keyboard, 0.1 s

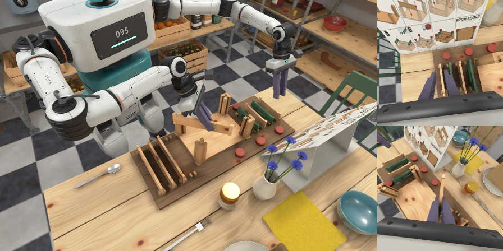R 85 603 501, 48 87 -13, -26 0 -96, 8. L 408 649 725, 18 94 -29, -85 1 -52, 27. Base. Camera 801, 1 77 64, 100 -1 0

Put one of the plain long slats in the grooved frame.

R> d8 w4 q4 x8
